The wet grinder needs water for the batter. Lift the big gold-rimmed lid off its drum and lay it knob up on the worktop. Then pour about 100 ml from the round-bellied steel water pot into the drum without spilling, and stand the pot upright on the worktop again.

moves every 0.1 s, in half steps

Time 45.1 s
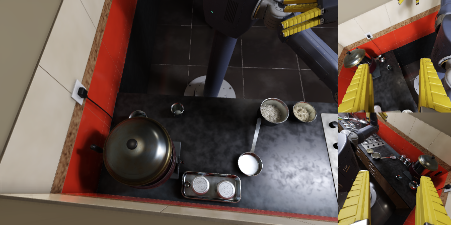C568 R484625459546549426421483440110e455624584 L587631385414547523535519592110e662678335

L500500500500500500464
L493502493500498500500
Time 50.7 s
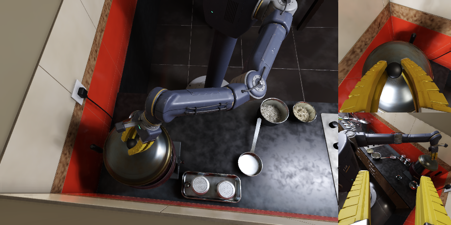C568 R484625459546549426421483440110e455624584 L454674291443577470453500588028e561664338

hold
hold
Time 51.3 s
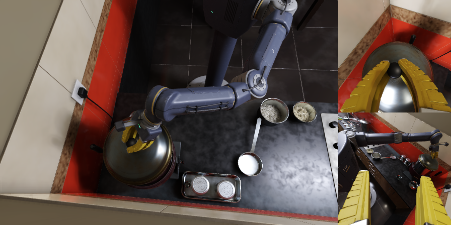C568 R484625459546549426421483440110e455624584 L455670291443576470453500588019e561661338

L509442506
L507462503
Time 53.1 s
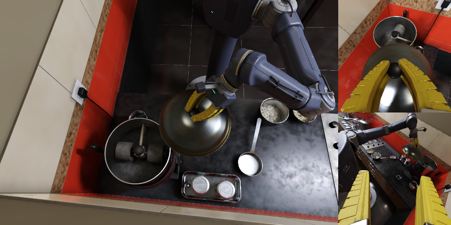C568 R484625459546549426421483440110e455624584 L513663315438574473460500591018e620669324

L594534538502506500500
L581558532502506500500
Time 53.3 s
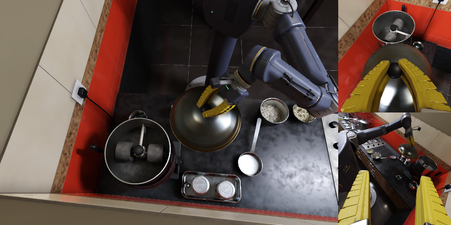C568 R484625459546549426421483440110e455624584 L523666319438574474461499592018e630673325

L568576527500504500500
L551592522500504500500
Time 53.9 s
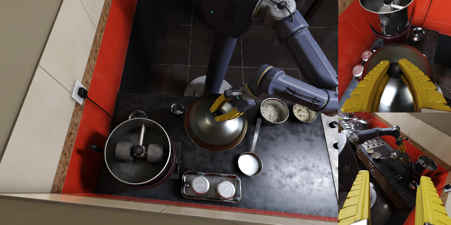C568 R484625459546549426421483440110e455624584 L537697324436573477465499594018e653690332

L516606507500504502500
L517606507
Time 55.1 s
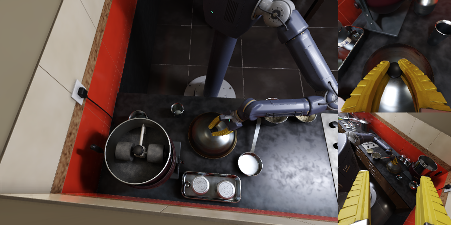C568 R484625459546549426421483440110e455624584 L542762326434572480470499595018e667714346

L502524502
L500512500
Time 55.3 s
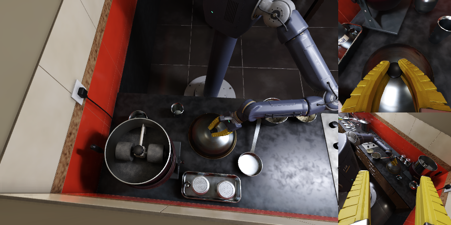C568 R484625459546549426421483440110e455624584 L542765326434572480470499595018e667715346

L500502500
hold
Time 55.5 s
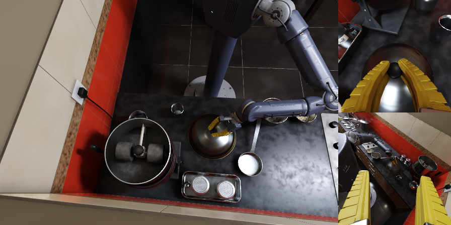C568 R484625459546549426421483440110e455624584 L542765326434572480470499595018e667716346

hold
L500500500502500500540
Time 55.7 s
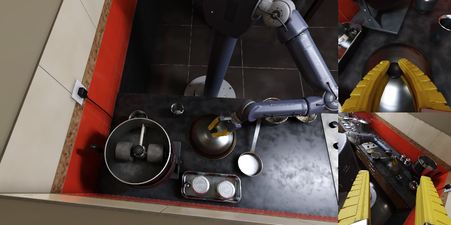C568 R484625459546549426421483440110e455624584 L542765326434572480470499595018e667716346

L500500500500500500540
L500500500500500500540
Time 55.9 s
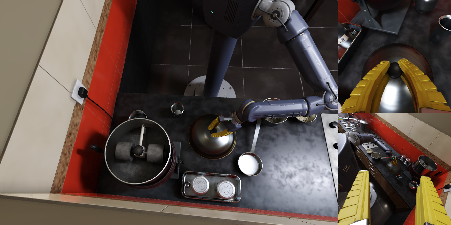C568 R484625459546549426421483440110e455624584 L542765326434572479470499595020e667716346

L500500502502500500540
L500500500502500500540
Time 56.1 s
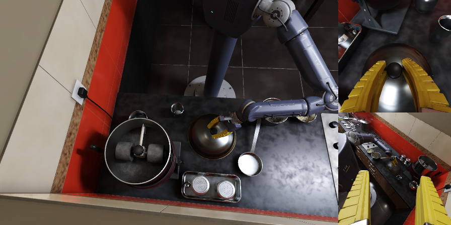C568 R484625459546549426421483440110e455624584 L542765327434572480470498595045e667716346

L502502500500500500540
L500502500500500500540
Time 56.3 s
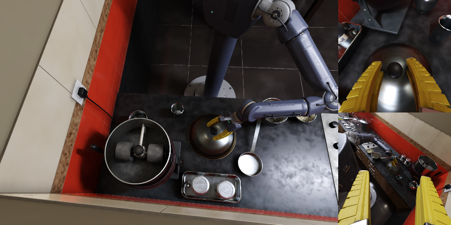C568 R484625459546549426421483440110e455624584 L542765326434572480469499595059e667715346

L500500500500500500540
L500500500500500500540
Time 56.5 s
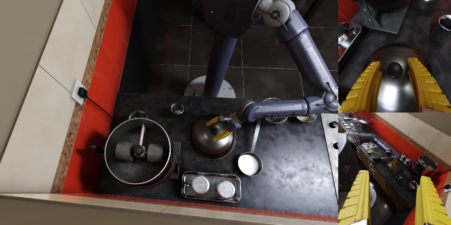C568 R484625459546549426421483440110e455624584 L542765326434572480469498595072e667716346

L500500500500500500540
L500500500500500500532
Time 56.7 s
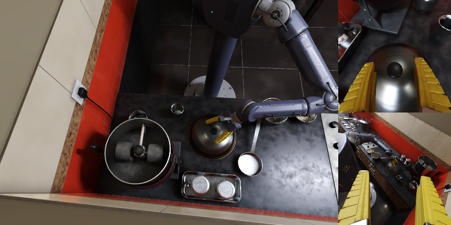C568 R484625459546549426421483440110e455624584 L542765326434572480469498595098e667716346

hold
hold
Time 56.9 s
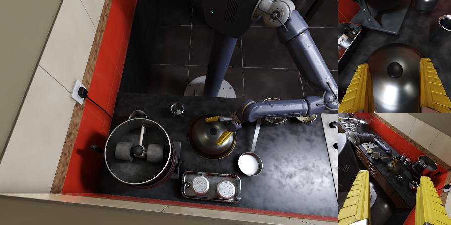C568 R484625459546549426421483440110e455624584 L542765326434572480469498595110e667716346

hold
L507488503
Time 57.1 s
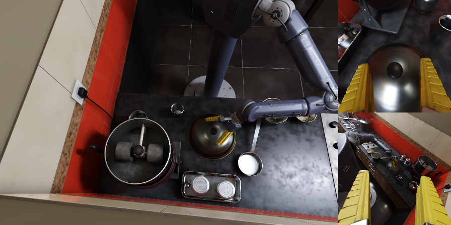C568 R484625459546549426421483440110e455624584 L542765326434572480470498595110e667716346

L519470507
L536448508500502502500
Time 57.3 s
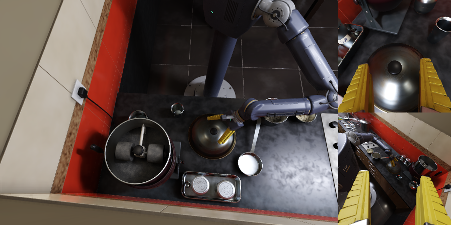C568 R484625459546549426421483440110e455624584 L545761327433572480470498595110e669713347

L548428510503504506500e556418506
L547432504506510509500
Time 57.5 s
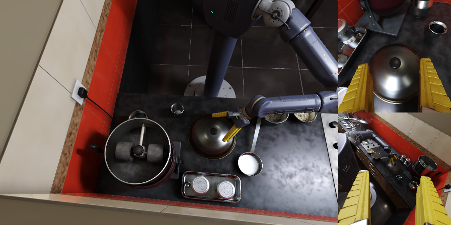C568 R484625459546549426421483440110e455624584 L550753328431570482471497596110e675705347

L535454494507516515500
L522472486509520519500
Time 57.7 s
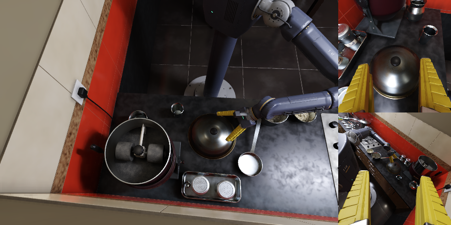C568 R484625459546549426421483440110e455624584 L554749327426567489478492597110e680697349

L515480483510518521500
L509484484508516521500
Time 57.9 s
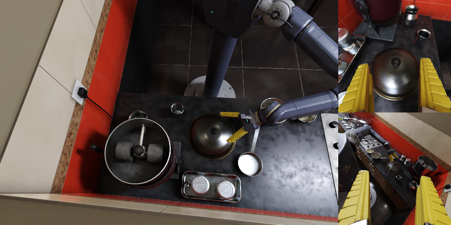C568 R484625459546549426421483440110e455624584 L555747325421561496485488598110e683692350

L507488484508516521500
L502486486510516521500
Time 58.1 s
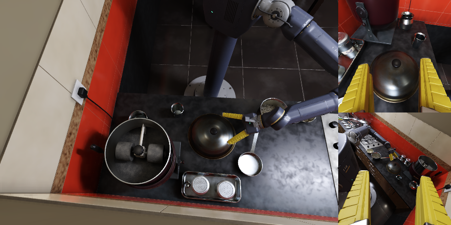C568 R484625459546549426421483440110e455624584 L556745324417555502492484598110e684691350

L496486489510516523500
L483484495509514529500
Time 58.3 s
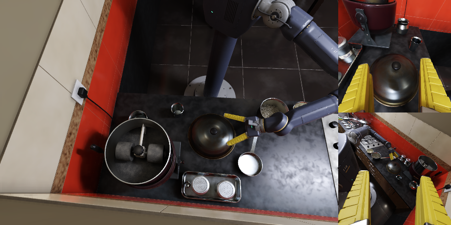C568 R484625459546549426421483440110e455624584 L555744323412548509499480598110e684694351

L464482500508512533500e483574507
L441482510506504533500
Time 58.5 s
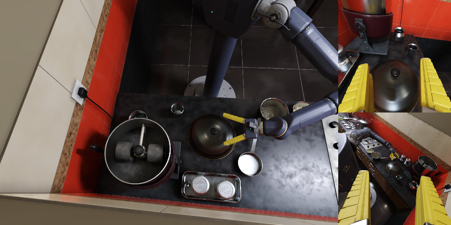C568 R484625459546549426421483440110e455624584 L550742323408536514506478597110e682701351

L417488525501492528500
L416494529500484520500
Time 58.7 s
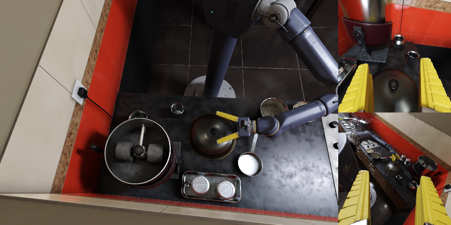C568 R484625459546549426421483440110e455624584 L541741326404527510504478597110e678710352

L443496522500486512500
L468498514499490504500
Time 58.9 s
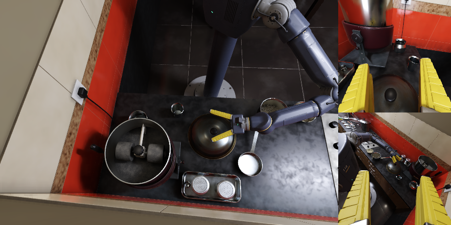C568 R484625459546549426421483440110e455624584 L536741328403524505500478598110e675714351

L477500510498492502500
L477502510498494502500
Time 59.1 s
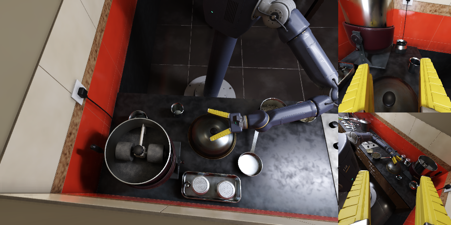C568 R484625459546549426421483440110e455624584 L533741329403523502497478598110e674713350

L477502510498494500500
L477500508498494500500
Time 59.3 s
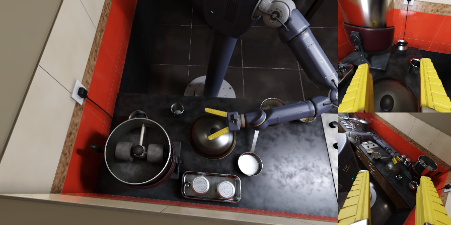C568 R484625459546549426421483440110e455624584 L531741330403523500495479598110e672712348

L475498510498494502500
L476500512500492502500
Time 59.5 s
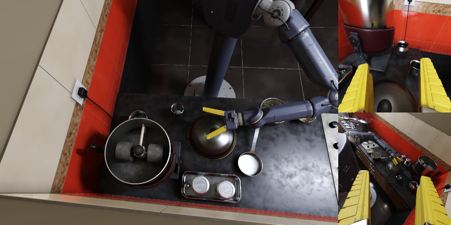C568 R484625459546549426421483440110e455624584 L528741331402522498493480598110e670710346

L477500510500492502500
L477500510500492502500
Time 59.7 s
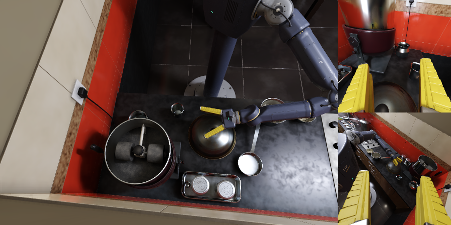C568 R484625459546549426421483440110e455624584 L525740332402521495490479597110e666703341

L481504509498492498500
L481504509498492498500
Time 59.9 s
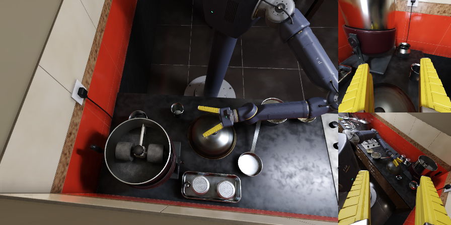C568 R484625459546549426421483440110e455624584 L523741333403521491487481597110e663699338

L479504510500494498500
L479504510500494500500
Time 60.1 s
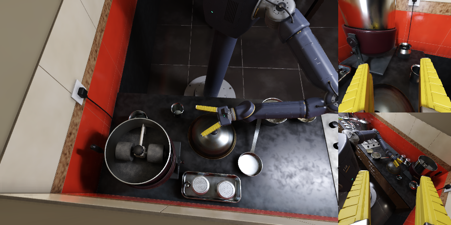C568 R484625459546549426421483440110e455624584 L521741334403521489485480597110e660697336

L479502508498492500500
L477502510498492500500
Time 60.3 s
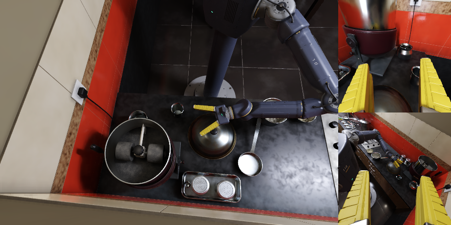C568 R484625459546549426421483440110e455624584 L519741335403521486482481597110e657697335

L477502510498492498500e467492486
L464502516498486498500
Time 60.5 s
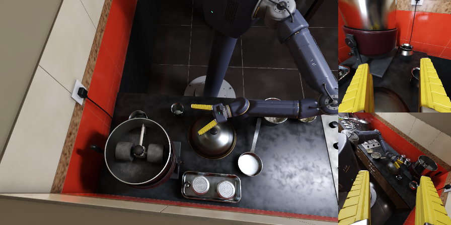C568 R484625459546549426421483440110e455624584 L516741336404521482478482596110e653697334

L436504530498476498500
L412508542495468497500
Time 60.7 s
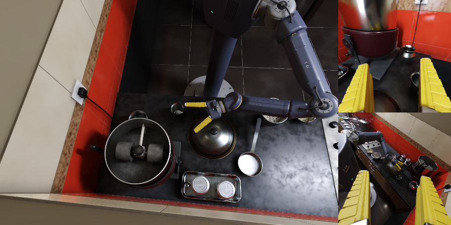C568 R484625459546549426421483440110e455624584 L508742340406521473469483594110e644699331

L406510545493462495500
L407512547493462495500
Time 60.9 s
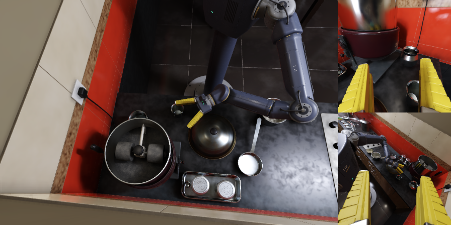C568 R484625459546550426421483440110e455624584 L498743344411522459456486589110e628705329

L407512547495462495500
L407510547495460493500
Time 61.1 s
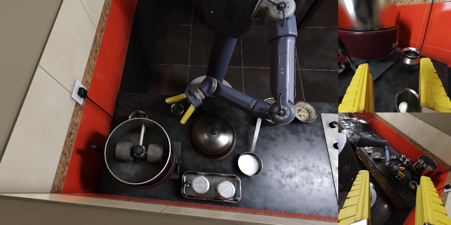C568 R484625459546550426421483440110e455624584 L488744349418523447444489582110e611714331

L407510549495460493500
L407510549495460495500
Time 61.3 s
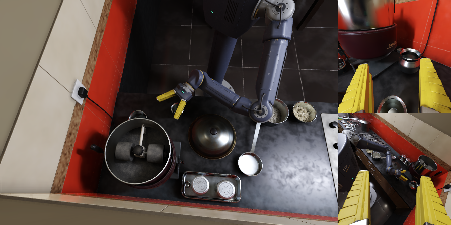C568 R484625459546550426421483440110e455624584 L478745355427524436433493574110e593724338

L405510549495460495500
L407510549495462495500e356572615
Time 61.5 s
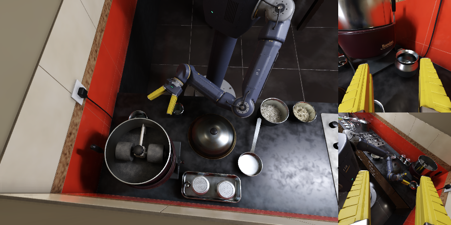C568 R484625459546550426421483440110e455624584 L467747360438525426423496563110e577734349

L413510546495466495500e370552614
L428510539495472497500e396534602
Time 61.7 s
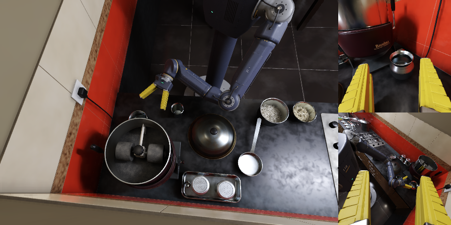C568 R484625459546550426421483440110e455624584 L458748365447525419416499554110e563739361

L450508527498480498500
L470504515498488498500
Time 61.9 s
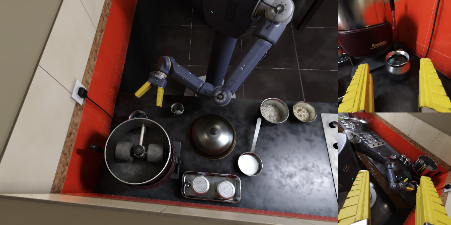C568 R484625459546549426421483440110e455624584 L454748367453524415412500548110e554741369

L487502504500494500500
L496500501
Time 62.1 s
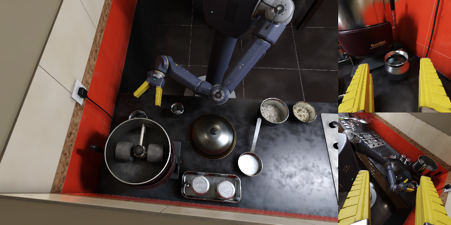C568 R484625459546549426421483440110e455624584 L453748368455524414412500547110e552742372

hold
hold
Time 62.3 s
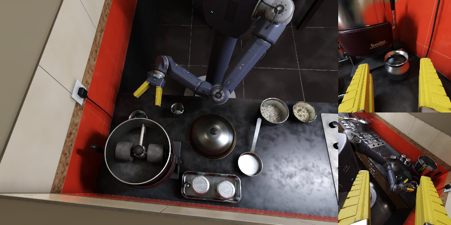C568 R484625459546549426421483440110e455624584 L453748368455524414412500547110e552742372

L489510484
L478522465
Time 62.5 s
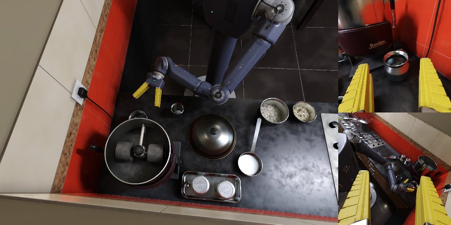C568 R484625459546549426421483440110e455624584 L451750365455524414412500547110e552741372

L469530451
L466534447
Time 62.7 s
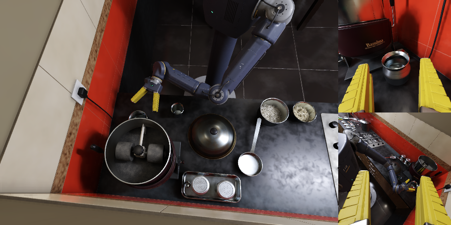C568 R484625459546549426421483440110e455624584 L448753360455524414412500547110e551739370

L466530445
L468526447e485468484
